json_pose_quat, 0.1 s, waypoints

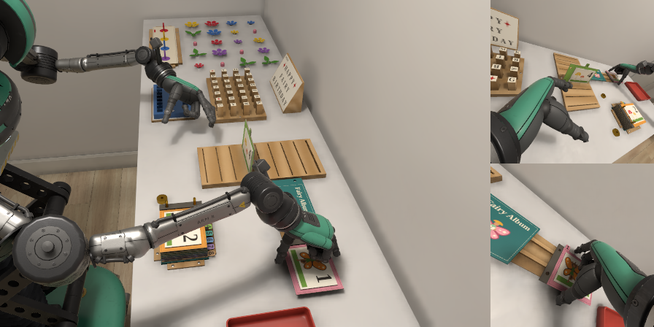R 704 -235 22, 1 -1 -100, 100 5 1, 72, tips 15 -12 123, 15 106 123, 6 43 74, -10 40 66, -21 39 59. L 475 178 87, -3 -87 -48, -99 -4 12, 96, tips 15 12 123, 24 -106 124, 6 -106 125, -10 -41 66, -22 -40 59. Base. Camera 502 -804 719, 10 78 -62, 99 -11 2
{"right": {"position": [0.704, -0.235, 0.022], "rotation": [0.007, 0.689, 0.724, -0.003], "gripper": 0.072, "thumb": [0.015, -0.012, 0.123], "index": [0.015, 0.106, 0.123], "middle": [0.006, 0.043, 0.074], "ring": [-0.010, 0.040, 0.066], "little": [-0.021, 0.039, 0.059]}, "left": {"position": [0.475, 0.178, 0.087], "rotation": [0.388, 0.641, -0.576, 0.328], "gripper": 0.096, "thumb": [0.015, 0.012, 0.123], "index": [0.024, -0.106, 0.124], "middle": [0.006, -0.106, 0.125], "ring": [-0.010, -0.041, 0.066], "little": [-0.022, -0.040, 0.059]}, "base": [0.000, 0.000, 0.000]}

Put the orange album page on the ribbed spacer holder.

{"right": {"position": [0.688, -0.228, 0.077], "index": [0.014, 0.105, 0.124], "ring": [-0.010, 0.040, 0.065], "little": [-0.021, 0.039, 0.058]}, "left": {"position": [0.475, 0.177, 0.087], "rotation": [0.385, 0.643, -0.577, 0.323], "ring": [-0.010, -0.040, 0.065]}}
